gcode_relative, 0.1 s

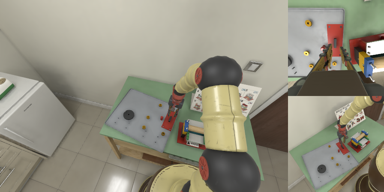R 545 -58 112, -1 0 -100, -46 -89 1, 28. Base. Camera 53 187 974, 61 -4 -79, -6 -100 0

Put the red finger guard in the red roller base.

G91 G1 X0.9 Y0.6 Z-12.4 A0.0 B0.0 C-0.3 S28.1
